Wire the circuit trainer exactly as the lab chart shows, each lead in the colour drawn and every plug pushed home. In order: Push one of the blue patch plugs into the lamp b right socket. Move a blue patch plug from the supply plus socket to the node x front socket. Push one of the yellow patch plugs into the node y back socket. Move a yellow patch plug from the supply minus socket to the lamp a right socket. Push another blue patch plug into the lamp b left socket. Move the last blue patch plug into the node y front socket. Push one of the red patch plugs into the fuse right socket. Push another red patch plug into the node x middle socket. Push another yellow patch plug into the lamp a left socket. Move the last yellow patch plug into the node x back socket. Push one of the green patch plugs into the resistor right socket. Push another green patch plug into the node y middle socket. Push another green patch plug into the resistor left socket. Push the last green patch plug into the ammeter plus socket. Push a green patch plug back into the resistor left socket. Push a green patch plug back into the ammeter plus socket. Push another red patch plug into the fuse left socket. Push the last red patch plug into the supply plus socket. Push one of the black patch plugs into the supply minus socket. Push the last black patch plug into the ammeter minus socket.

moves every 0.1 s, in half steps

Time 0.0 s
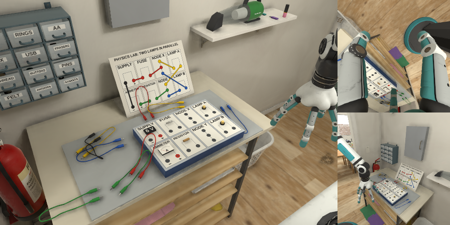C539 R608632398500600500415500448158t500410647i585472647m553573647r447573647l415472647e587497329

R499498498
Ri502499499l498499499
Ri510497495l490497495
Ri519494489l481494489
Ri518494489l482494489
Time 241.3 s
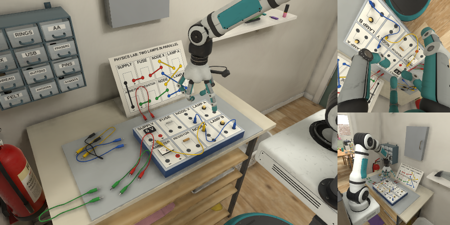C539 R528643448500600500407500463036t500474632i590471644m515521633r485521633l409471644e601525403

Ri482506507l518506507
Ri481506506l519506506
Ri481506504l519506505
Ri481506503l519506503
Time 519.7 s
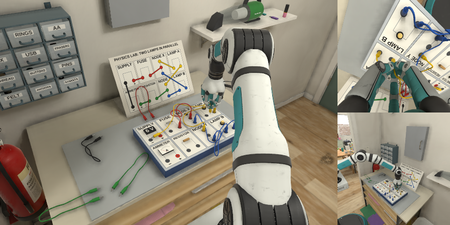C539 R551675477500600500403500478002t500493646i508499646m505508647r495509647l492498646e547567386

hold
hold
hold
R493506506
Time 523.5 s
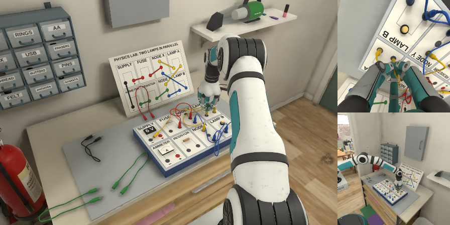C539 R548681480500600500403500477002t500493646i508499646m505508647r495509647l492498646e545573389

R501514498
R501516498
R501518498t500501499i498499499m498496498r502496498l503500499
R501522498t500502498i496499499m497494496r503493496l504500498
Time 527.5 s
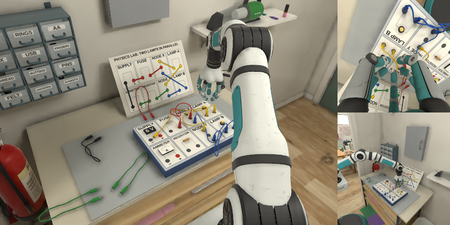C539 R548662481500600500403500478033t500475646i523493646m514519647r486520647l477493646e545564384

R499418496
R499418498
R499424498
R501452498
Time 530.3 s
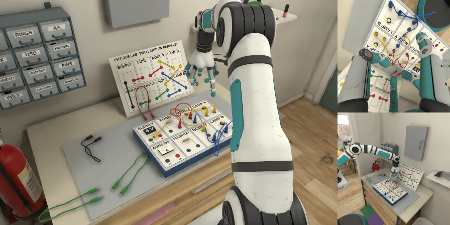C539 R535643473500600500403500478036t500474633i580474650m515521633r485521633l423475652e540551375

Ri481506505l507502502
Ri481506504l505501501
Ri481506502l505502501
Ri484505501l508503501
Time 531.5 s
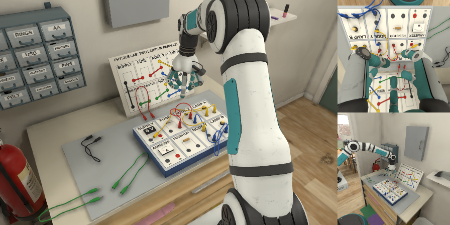C539 R515643462495600495410497544036t500474633i539487651m515521633r485521633l450484654e534546370

R450498468490568503500i495502497l506502498
R452500470490568501500i495501497l506502498
R453500472488568501500i496501498l506502498
R455502473488568501500l506502498
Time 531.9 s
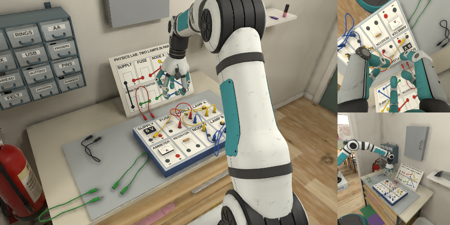C539 R505643455490599491443502582036t500474633i534489647m515521633r485521633l457486652e531544368

R457506472487568499500l506502498
R459516472487568499500l506502497
R462524475487568499500l505502497
R465532479485568498500l505501497
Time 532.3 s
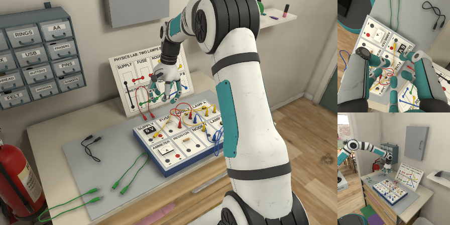C539 R496647450486598488490511599036t500474633i533489647m515521633r485521633l464488649e528544367

R470540481485566498500l504501498
R477550484485566498500
R484556488482568497500
R492564492482568495500
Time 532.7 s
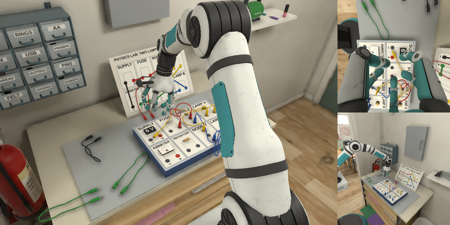C539 R491659447482597483539523589036t500474633i533489647m515521633r485521633l467489647e526548370

R497570497484564494500
R501576498484558496500
R504576499486548495500
R502568499491528498500
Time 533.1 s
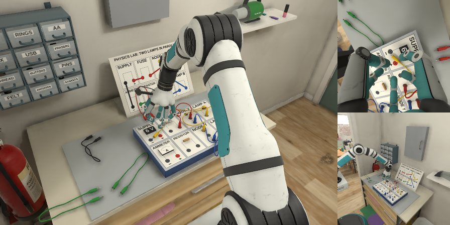C539 R490675447479596480571529564036t500474633i533489647m515521633r485521633l467489647e525556377

R502552499
R501528498502502499500
hold
R501498498
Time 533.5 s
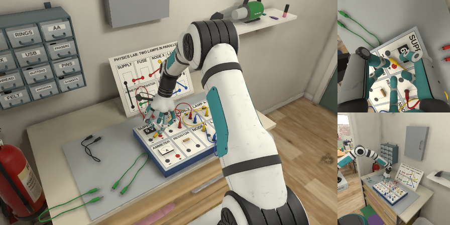C539 R490680447478596481572529563036t500474633i533489647m515521633r485521633l467489647e525560379

hold
hold
hold
R499512498500492500500
R499522498500486500500
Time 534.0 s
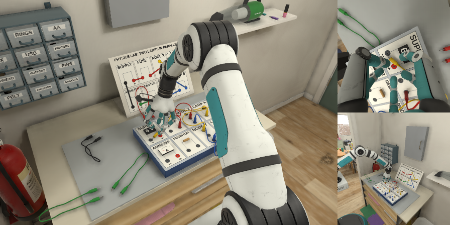C539 R490682447479596480570529566036t500474633i533489647m515521633r485521633l467489647e524561380

R500518500500488500500
R502504499
hold
hold
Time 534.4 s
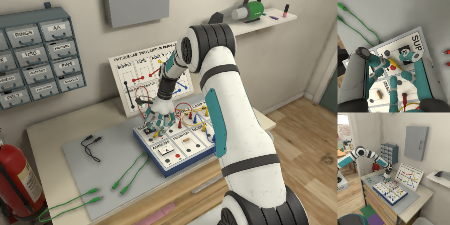C539 R490684447480596479567529568036t500474633i533489647m515521633r485521633l467489647e524562381

R505502495500494500500
R508506490500490500500
R506506492500492500500
hold
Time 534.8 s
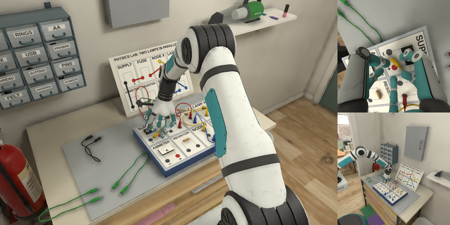C539 R491685446481596478563529572036t500474633i533489647m515521633r485521633l467489647e524563381

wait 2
Ri498501500l502501500
hold
Ri496501499l504501499
Ri496501499l504501499
Ri496501499l504501499
Ri496501499l504501499
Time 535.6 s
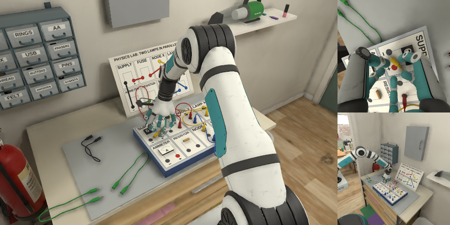C539 R491685446481596478563529572036t500474633i529490646m515521633r485521633l471490646e524563381

Ri496501499l504501499
Ri496501499l504501499
R501498498i496501499l504502498
Ri496502498l504502498
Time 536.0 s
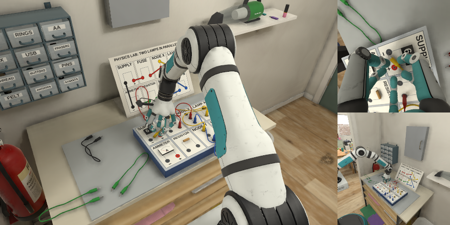C539 R491685446481596478563529572036t500474633i525492645m515521633r485521633l476492645e524563381

Ri496502498l504502498
Ri496502498l504501498
hold
R501508498i497501499l503501499
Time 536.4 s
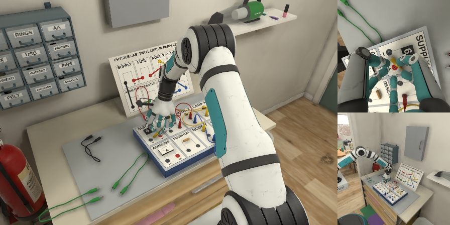C539 R491685446481596478563529572036t500474633i521493643m515521633r485521633l480493643e524563381

R501518498i497501499l503501498
R502520499i497501498
R500518500i497501498l503501498
R501514498i497501498
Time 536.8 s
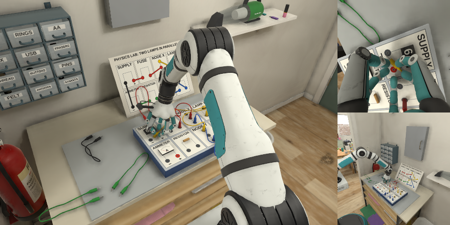C539 R491689446481596478563529572036t500474633i518494642m515521633r485521633l482494641e523565382

R501508498i497501499
R500502500i497501499l502501499
Ri497501499
R500500500
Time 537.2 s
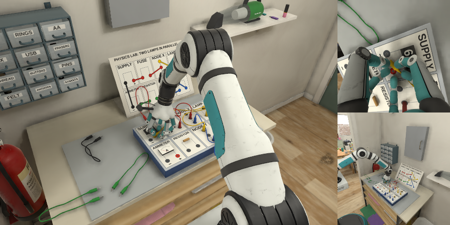C539 R491691446481596478563529572036t500474633i514495640m515521633r485521633l485495640e523566383

R500500500l502500500
R500502500l502500500
R500502500
R498500501l502501499
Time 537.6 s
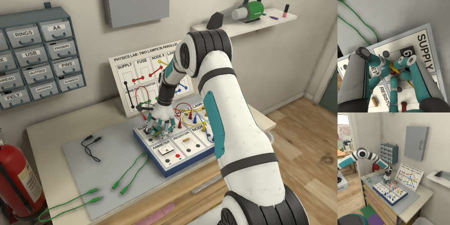C539 R491691446481596478563529572036t500474633i513495640m515521633r485521633l487495640e523567383

R498500501i499500499l502501499
R498500501l502501499
R498500501l502501499
Rl502501499
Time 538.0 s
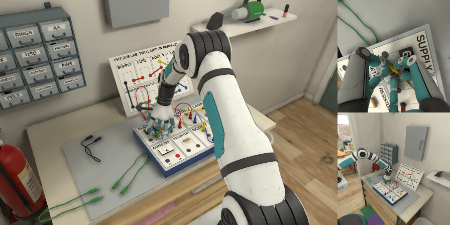C539 R490691447481596478563529572036t500474633i513495639m515521632r485521633l488496639e523567383

R500498500
R500498500i499500499
Ri498501499
hold
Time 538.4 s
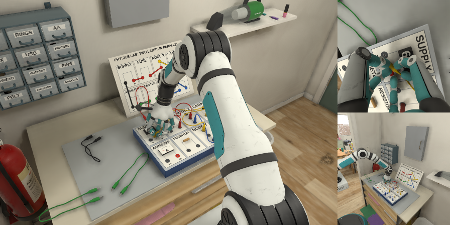C539 R490691447481596478564529572035t500474633i513495639m514521632r485521633l488496639e523567383

hold
R499502498i498500499
R501504498
R501504498m502500501
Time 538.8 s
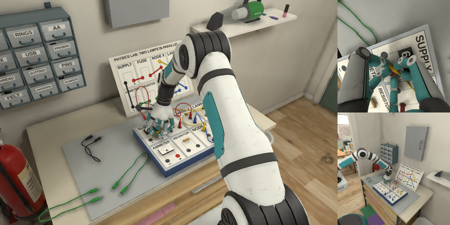C539 R490692447481596478564529572035t500474633i512496639m514521632r485521633l488496639e523568384

R501504498
Ri499500500
R499504498l501500500
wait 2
Ri490504497l510503496
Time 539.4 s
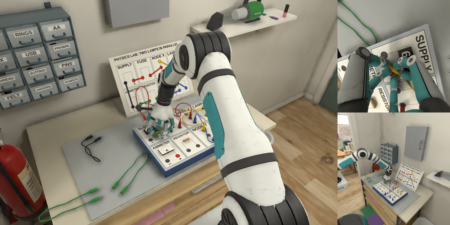C539 R490692447481596478564529572036t500474633i512495639m515521633r485521633l488496639e523568384

Ri490504496l511504495
hold
Rl511503494
R502506499m501499500
Rl510502494
Ri490503494
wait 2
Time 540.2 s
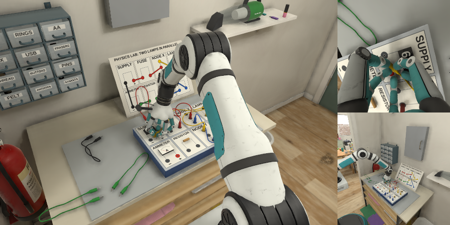C539 R490691447481596478563529572036t500474633i511497640m515522633r485521633l489497640e523568384

R501498498
R501486498
R501470498
R501456498i491500495
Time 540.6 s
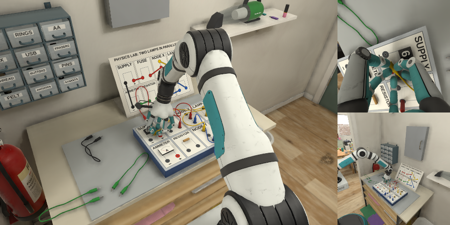C539 R490688447481596478564529572036t500474633i510499639m516521633r485521633l489498640e523566383

R501450498
R502454499
R502472499
R502490499
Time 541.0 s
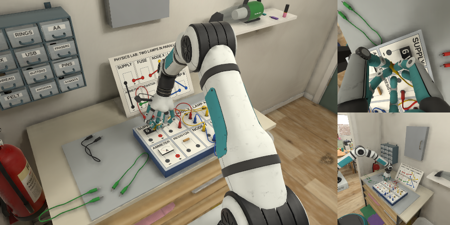C539 R490680447481596478564529572036t500474633i511499640m516521633r485521633l489498640e524561380

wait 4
Rm500501504r499501504
hold
Rm500501504r499501504
Rm501502504r498503504
Rm502503504r498503504
Rm502504504r498503504
Rm503504504r497503504
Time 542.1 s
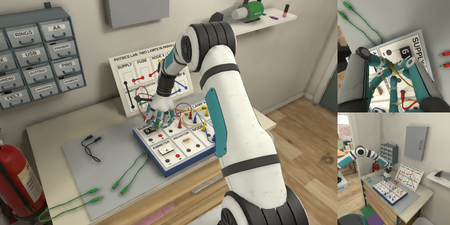C539 R490680447481596478563529572044t500474633i511499640m519526642r481526642l489498640e524561380

hold
hold
hold
Rm503504503r497504503
hold
Rr498504503
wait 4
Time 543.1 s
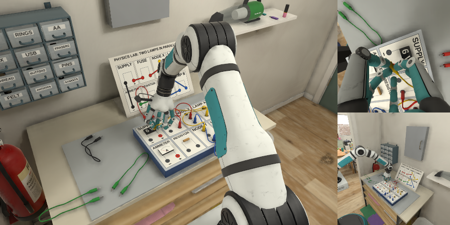C539 R490680447481596478563529572053t500474633i511499640m523531646r477532647l489498640e524561380

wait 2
Rm495494502r505494502
hold
Rm495494502r504493502
Rm496493501r504493501
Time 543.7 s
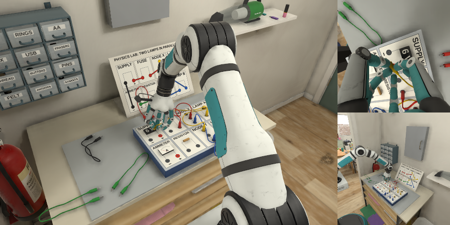C539 R490680447481596478563529572044t500474633i511499640m518526648r481526649l489498640e524561380

Rm496493501r504493501
Rm495493501r505494501
Rm495494500r505494500
hold
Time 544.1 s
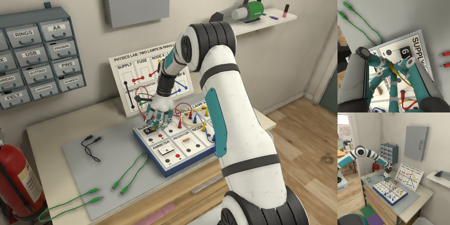C539 R490680447481596478563529572032t500474633i511499640m513518649r486519650l489498640e524561380

hold
Rm495493499r506492499
Rm495493499r506492498
Rm495492499r506491498
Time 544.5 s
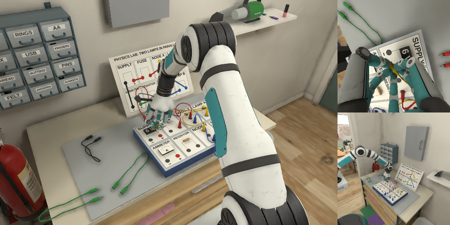C539 R490680447481596478563529572021t500474633i511499640m509512649r491512649l489498640e524561380

Rm495493498r505493497
Rm493490496r507490495
Rm492489494r508489494
hold
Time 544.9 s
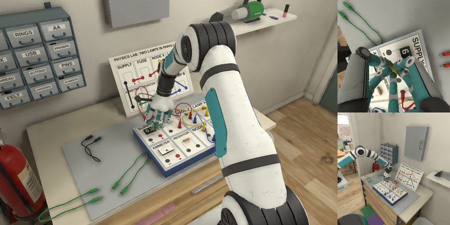C539 R490680447481596478563529572017t500474633i510496640m508509649r492509649l489495640e524561380

hold
hold
Rt500509505i508498500m500501500r500501500l492498500
hold
Rt500510505i508499500l492499499
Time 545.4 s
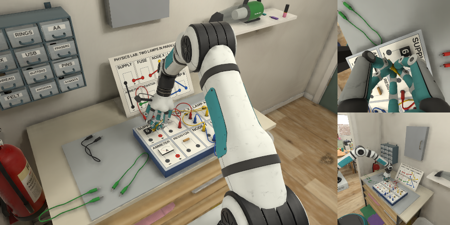C539 R490680447481596478563529572012t500481637i516494640m508509649r492509649l484494640e524561380

Rt500508504i509498503m500500501r500499500l492498502
Rt500501506i504499503m500499500r500499500l497499502
Rt500497507l499499502
Rt500494507i499500501l502500501
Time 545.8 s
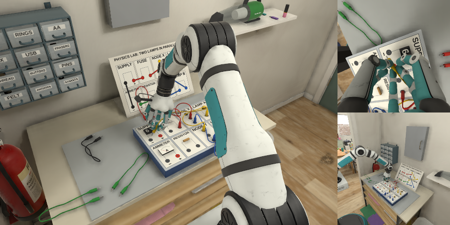C539 R490680447481596478563529572011t500483645i521493643m508508649r492509649l479493642e524561380

Rt500492506
Rt500497502
Rt500500499
hold
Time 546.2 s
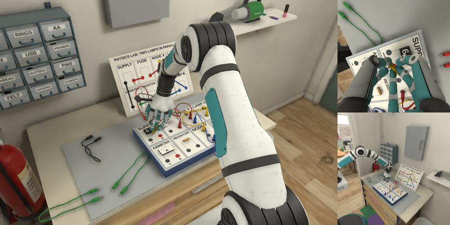C539 R490680447481596478563529572014t500479648i520493643m508508649r492508649l481493642e524561380

hold
Rt500514498i492503500m496497496r505497496l507503500
Rt500513499
Rt500513498i492503500m495497496r505496495l507503500
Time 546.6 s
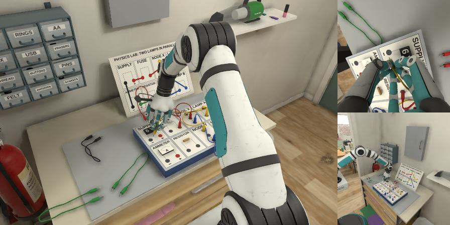C539 R490680447481596478563529572006t500487648i515495643m506507647r494509648l486495642e524561380

Rt500515496i492502500m493496495r507494494l508503500
Rt500517494i492502499m491493493r509490491l508503500
Rt500519491i492502499m490490492r511488490l508503499
Rt500521487i492502499m491488492r509488491l508502499
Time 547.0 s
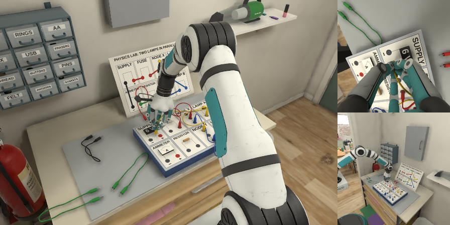C539 R490680447481596478563529572003t500492649i510497644m504509646r494509647l490497644e524561380

Rt500520484i494501500m493488492r508488492l508502499
Rt500516486i496500500m493487492r507488493
hold
Rt500501498m499494497r502493497l503501499
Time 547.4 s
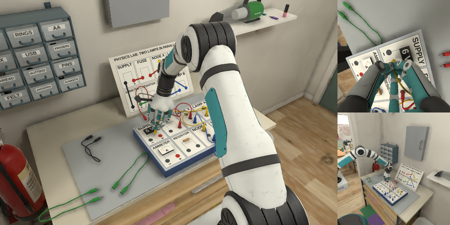C539 R490680447481596478563529572003t500493646i510498646m505509647r495509647l492498646e524561380

Rt500502498m497491495r503490495l506501498
Rt500503498i496500499m495488493r504486493l508502497
Rt500507497i494501498m493486491r504485492l511503496
Rt500510496i491503497m492486490r505485491l512505494
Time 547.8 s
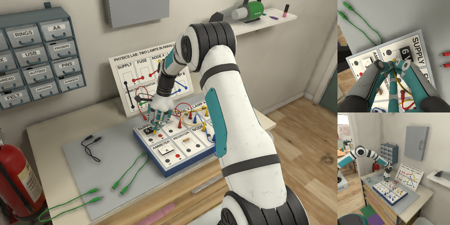C539 R490680447481596478563529572002t500490647i509496647m506506646r494505646l492495648e524561380

Rt500514494i489505495m490487489r507485490l513508491
R499500496505500496500
R496502493515500487500
R494502487523500479500t500505496i496503496m495498498r505499498l502503497
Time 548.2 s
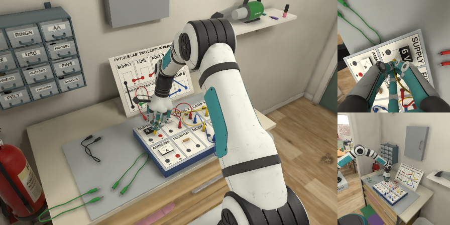C539 R490680447487598485565520573001t500491648i509497648m506506647r494506647l492497647e522559378

R493502481527500476500t500507494i497503497m493497497r507499496
R493502481521500480500t500508491m491495495r509498495l502504497
Rt500510490i494503495m490492493r510495494l506504495
R501502498503500497500t500511491i492502494m489489491r512492492l509504494
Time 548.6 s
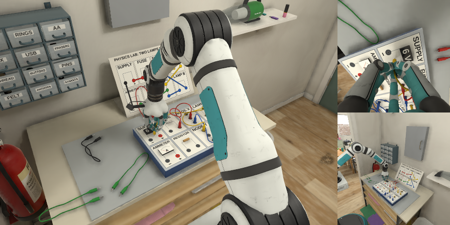C539 R488680445498600497566504575002t500493643i509498646m505509647r495509647l491498646e518553373

Rt500511493i489502493m489487489r512489490l512504492
hold
R501502496
R500488500500502500500t500502503i495499499m498494497r503493497l505500499
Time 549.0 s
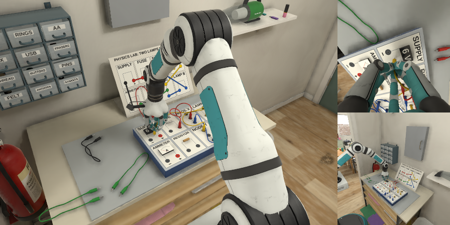C539 R489680445498600498566503575002t500494643i509499646m505508647r495509647l491498646e518553372

R500462506500504500500t500507501i496499499m496491496r504490496l507500499
R500432515500506500500t500510498i495499499m495488493r504489495l509499498
R501410520500510500500t500509498i495500498m492486491r505487494l511500496
R505402526499516498500t500510495i496500498m491485489r508485490l506500496
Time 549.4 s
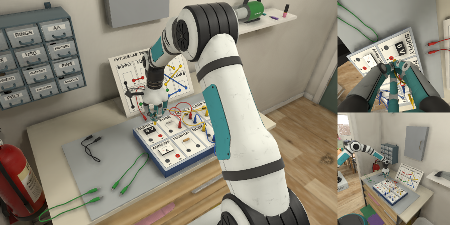C539 R488665448498600498571503571002t500493649i511497648m506508648r494508648l492497648e520549369

R510400535499518498500t500510493l504501496
R516402543500520500500
R526410551500522500500
R536418556499524498500t500503495i494502497m496497497r505498496l505503497
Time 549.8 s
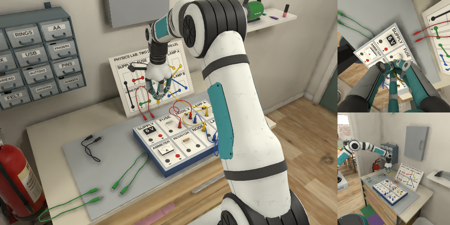C539 R492645458498600498581503559001t500491648i512496649m506506647r494506647l491496647e523547368

R542426563499526498500t500504493m495496496l508505495
R552434567504526499500t500506492m493494494r507499496l510507493
R560444568511526503500t500507494m492491493r509496494l512508492
R570462564513528503500t500504499m490489491r511493492l514508491
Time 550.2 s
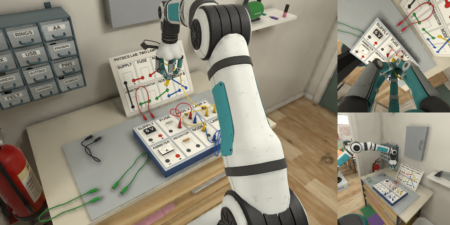C539 R504632473497600503591501542002t500492643i511497648m506508647r496509646l492499646e527550373

R581484559509528502500t500503502r511490491l514506491
R583514554504526499500
R581544544502524499500t500504501m495495497r499494499l503498499
R565568532498522499500t500506499i494502497m491494496r497491499l503498498
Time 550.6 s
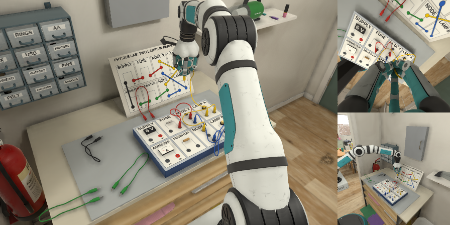C539 R521638484498600505597501523002t500492647i510496648m507507647r497508646l493498646e534557379

R544586517491522498500t500508497i491504494m489493494r496488498l504497498
R522598506489520497500t500509495i488505492m487492493r498486496l506498496
R506602498495518497500t500511492i488505492m487490490r502486493l508500495
R498594494499516498500t500512489i487504491m489488490r506488492l509503494
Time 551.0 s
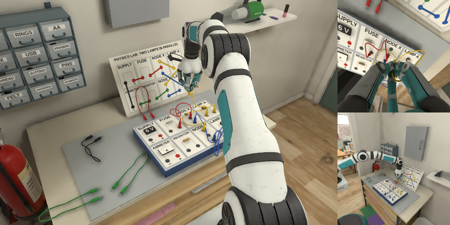C539 R525659485500600499600500509002t500492647i505499645m500508646r489504648l491494647e535570387

R497582490502510499500
R498568492502506499500t500503498i501498501m506495498r508502497l504504498
R498552494i502496503m510493498r511505497l505506498
R498534494t500503500i502496502m511493498r512506497l508510496
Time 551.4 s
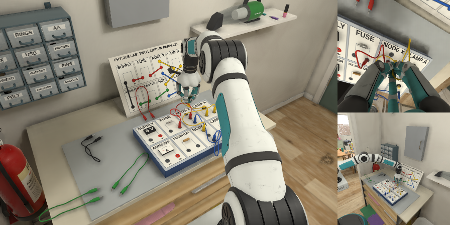C539 R525673485500600500600500505002t500492646i508498646m505507646r494507647l490496647e535575389

R499514496i499499500m504495498r514503495l506505497
Rt500503499m498497499r509499496l504501498
Rm495498499r500496499l502499499
Rr497494500l502498499
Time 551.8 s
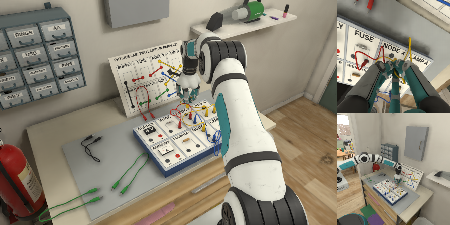C539 R524674484500600500600500505005t500492647i510496648m509507647r498511647l491500647e534575389

Rm494498498
hold
Rr500495498
Rt500503498
